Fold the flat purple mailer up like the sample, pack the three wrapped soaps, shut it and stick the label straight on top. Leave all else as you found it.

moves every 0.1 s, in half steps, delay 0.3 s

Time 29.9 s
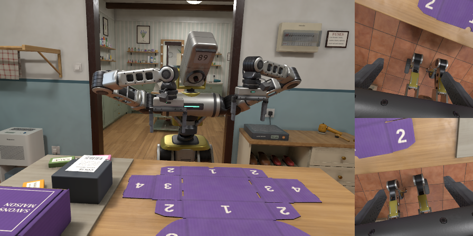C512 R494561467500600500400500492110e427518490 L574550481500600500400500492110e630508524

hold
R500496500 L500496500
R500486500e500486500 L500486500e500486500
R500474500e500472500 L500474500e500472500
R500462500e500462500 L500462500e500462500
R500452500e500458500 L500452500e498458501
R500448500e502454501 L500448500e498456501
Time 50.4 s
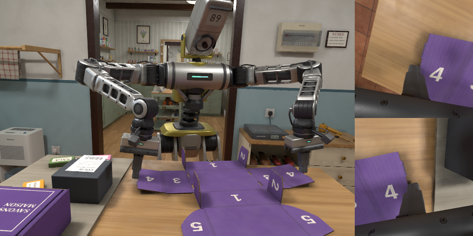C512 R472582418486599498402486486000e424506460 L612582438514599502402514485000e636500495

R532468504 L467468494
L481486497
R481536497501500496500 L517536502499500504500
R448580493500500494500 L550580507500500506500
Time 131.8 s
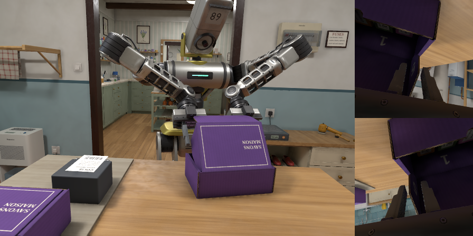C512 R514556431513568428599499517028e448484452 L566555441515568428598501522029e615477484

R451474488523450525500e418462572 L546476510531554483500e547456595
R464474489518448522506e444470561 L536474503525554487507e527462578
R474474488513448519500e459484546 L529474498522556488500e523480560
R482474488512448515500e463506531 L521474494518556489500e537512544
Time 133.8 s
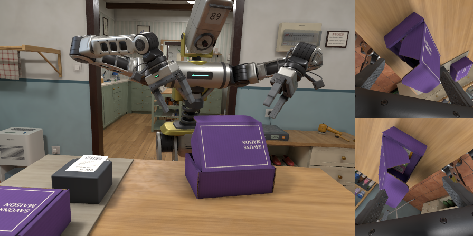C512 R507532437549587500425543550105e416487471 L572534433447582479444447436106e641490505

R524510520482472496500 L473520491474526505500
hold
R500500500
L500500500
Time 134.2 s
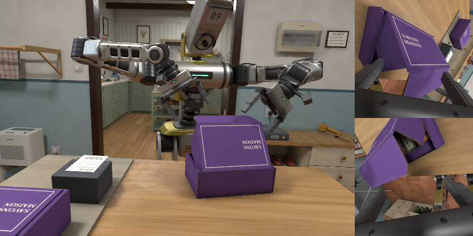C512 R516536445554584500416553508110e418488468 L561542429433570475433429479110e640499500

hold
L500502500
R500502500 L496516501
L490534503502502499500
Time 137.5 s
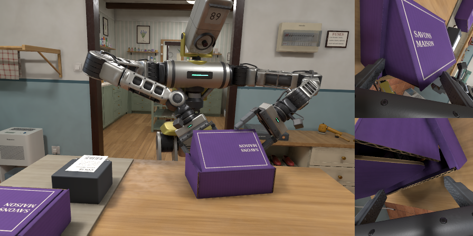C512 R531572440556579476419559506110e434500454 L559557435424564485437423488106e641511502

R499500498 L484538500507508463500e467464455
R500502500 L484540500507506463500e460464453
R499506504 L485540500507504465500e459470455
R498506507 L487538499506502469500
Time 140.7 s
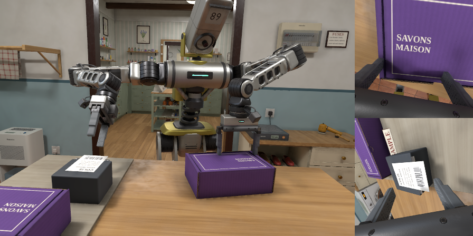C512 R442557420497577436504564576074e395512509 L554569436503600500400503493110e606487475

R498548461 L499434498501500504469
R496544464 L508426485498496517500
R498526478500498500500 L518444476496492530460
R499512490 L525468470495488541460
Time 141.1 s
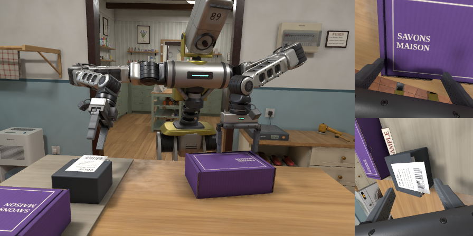C512 R441562416497577436504564577074e396510505 L553562436502600500400502493096e608485476

R501504498500500500460 L527486468496488545460
R501498502500500500460 L528494465494488545461
R502494506500500500460 L526496466493488541500
R499494504500500500464 L517498479497492526500
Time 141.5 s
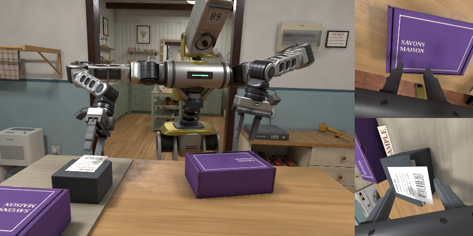C512 R441565413497577436503564577066e397509502 L558554430475597496404474486016e621489483

hold
hold
R500498500
R501488496
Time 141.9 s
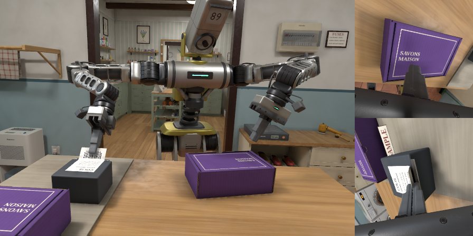C512 R441564413497577436503564577000e396509502 L562554425456590491412455482000e629495487

R500472492
R500454484
R502442477
R512434484504490501500
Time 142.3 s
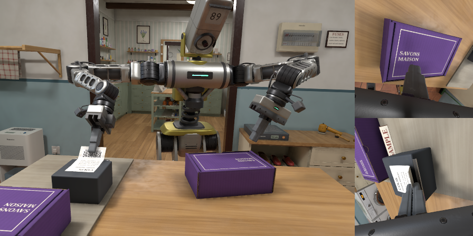C512 R441562412497577436503564577000e396509502 L562554425457590491412456482000e628495487

R522430496509482504500
R528430503511478503500
R528434503511478503500
R517460502507486502500
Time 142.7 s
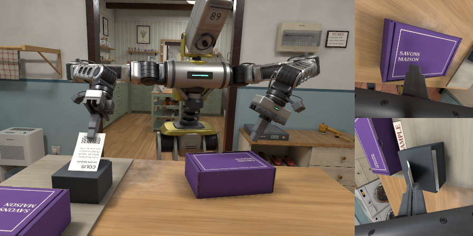C512 R444546410501579439495561579000e397507499 L562554425457590491412456482000e628495487

R506486500
R500500500
hold
hold
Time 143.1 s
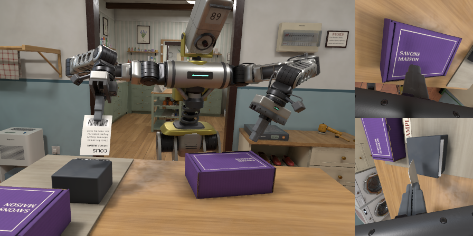C512 R447539410506582443488557581000e398504496 L562554425457590491412456482000e628495487

hold
hold
R498502501
hold
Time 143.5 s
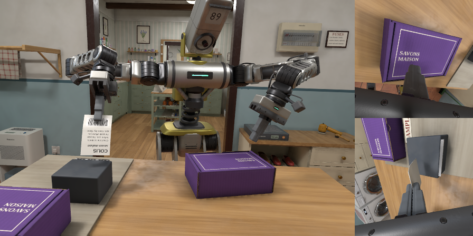C512 R447539410505582443488557581000e398504496 L562554425457590491412456482000e628495487

hold
hold
R552500507506472500500 L502500501
R603500513513444501500 L503500503500502500500
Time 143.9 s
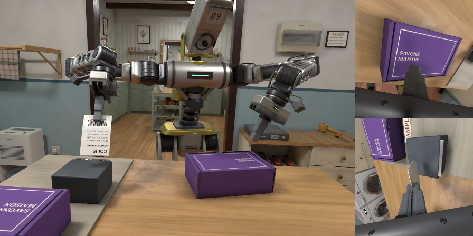C512 R447539410505582443488557581000e398504496 L562554425457590491412456482000e628495487

R624500514516434500500
R624500514516434498500e535460437
R625500516514434496500
R626498515509434494500
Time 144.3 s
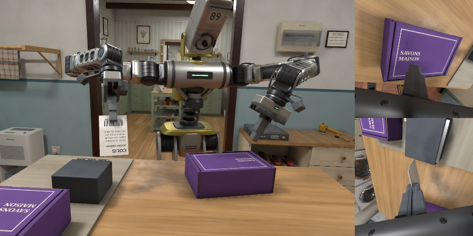C512 R464539412522586454462551577000e402500488 L562554426457590492412456483000e629495488

R629500517503434487500
R631500516499434482500
R631500518497436480500e559498436
R633500518494436477500e564508437
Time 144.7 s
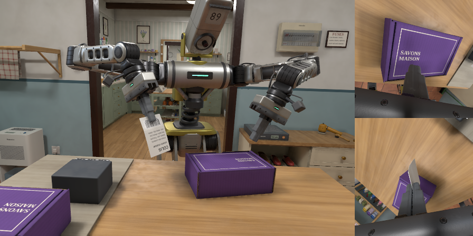C512 R492539416544587477431549554000e412494474 L562554426457590492412456483000e629495488

R635500517488438472500e568526438
R635504515487442468500e573540441
R629520517485448469500e578550445
R616534514486458473500e573554457
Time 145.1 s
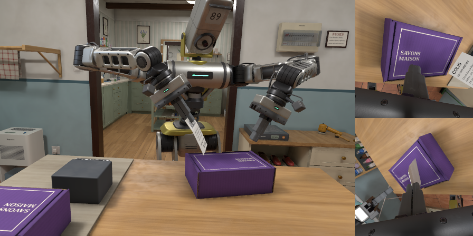C512 R524539420566575502425566511000e426496460 L562554426457590492412456483000e629495488

R571526508491476484500 Le501494502
R523510502
hold
R496504501500500500500
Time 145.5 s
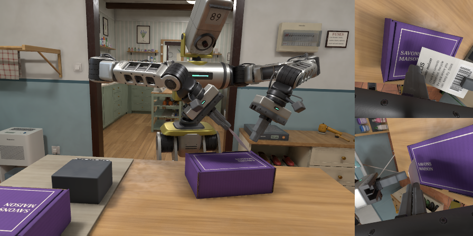C512 R544544422575564515437576488000e441505451 L562553425457590492412456483000e629495488

hold
hold
L500500500
hold
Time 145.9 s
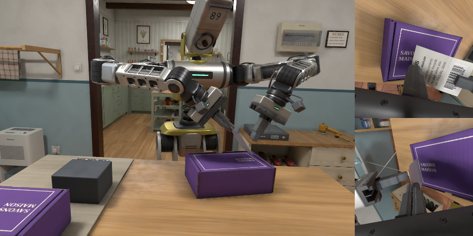C512 R544544422575564515437577488000e441505450 L562554426457590492412456483000e629494487

R499510498 L495502497
R499526498500502500500 L488506495500502500500
R491540496 L483508492
R476542494500502500500 L478510494498502501500
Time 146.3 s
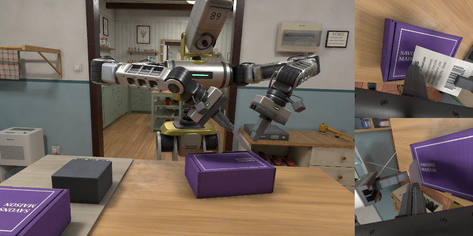C512 R544545422575564515437577488000e440506450 L562554425457590492412456483000e628494487

R467542492 L472514495
R469544494 L465518495
R476544496 L461520492
R482542496 L458520491
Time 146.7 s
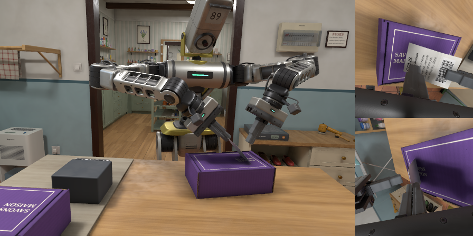C512 R540554421575564514437577489000e438510452 L557556424456590492412455485000e626496484

R489538497 L459518493
R496532499 L461518494
R498522501 L469524494
L482530496
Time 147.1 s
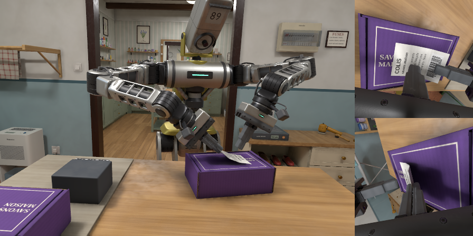C512 R536564420575564514437577489000e436515453 L547561422456590492412456484000e620497480

L494532500e492510494
L500528500e495510495
L500518500e500506500
hold
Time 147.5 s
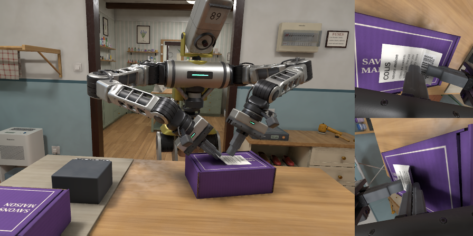C512 R536565420575564514437577489000e436517453 L544567422456590492412455484000e616500477

R500496500500500500516 L500506500502500499500
R500492500
R493488498
R480480495502500499500
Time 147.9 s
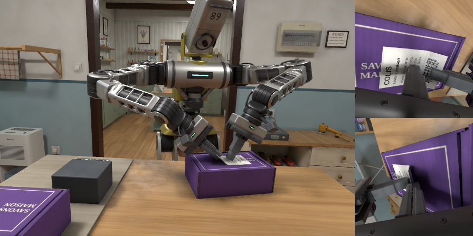C512 R536565420575564513437577488015e436517453 L544568422456589492412455484000e616501477

R464468491
R452458490
R441454489500500500521 L504496501
R435460489 L504482501
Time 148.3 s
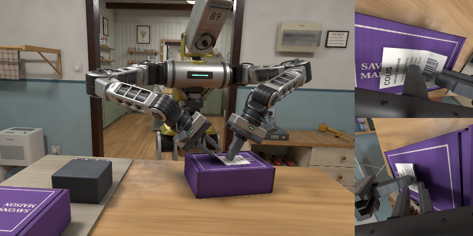C512 R531560419576564514437577489016e433515455 L543568422456589492412455484000e616501477

R432464487500500500538e461478525 L500476500503500487533
R432464487 L498482501507500463500
R430466488500500500521 L496490499510500444540
R430466488 L495490497510500439536e387448466
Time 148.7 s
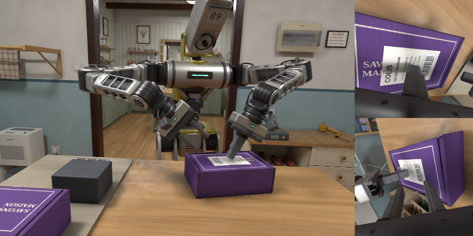C512 R517551417576564513437577489059e425511459 L544565422463592493409462484015e615499476

R447474489 L498502501508500452500
R476486494 L500520500504500476500
L502534499
L502532499
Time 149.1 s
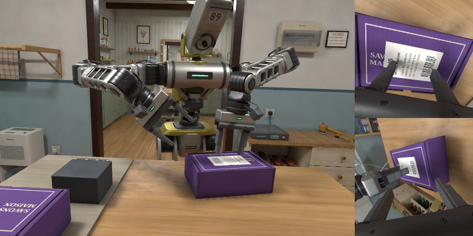C512 R504545415576564513437577489079e419508464 L543564422497600499402497482066e595489470

L498522501
L498510501
hold
hold
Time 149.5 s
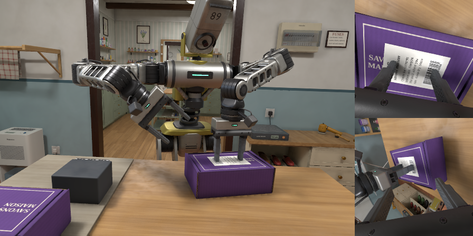C512 R504544415575564513437577489079e419508465 L543569422500600500402500482066e593492469

R500502500
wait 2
L505468503
L516428506
L543418515
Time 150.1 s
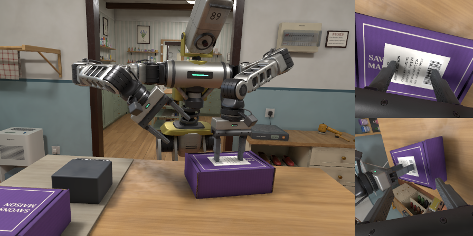C512 R504545415575564513437577489079e418508465 L543569422500600499402500482066e593492469

L573440526500500500509
L589456530e578464543
L591460531500500500515e578468549
L592462533e574476552
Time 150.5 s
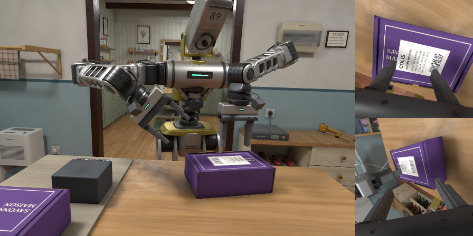C512 R504545415576564513437577489079e418508465 L555554425500600499402500482075e602484474

L587466530502500499508e568484550
L555480518
L519492507
hold
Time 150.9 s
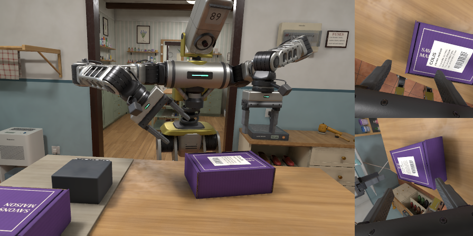C512 R504545415576564513437577489079e418508465 L574546432500600499402500482091e619479485

hold
hold
hold
hold
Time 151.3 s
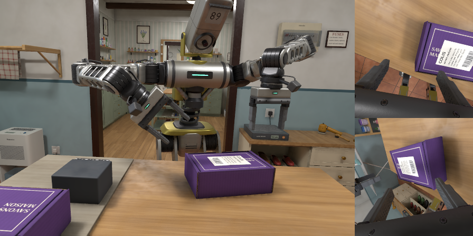C512 R504545415575564513437577489079e418508465 L574546432500600500402500482091e620478487

hold
hold
hold
hold
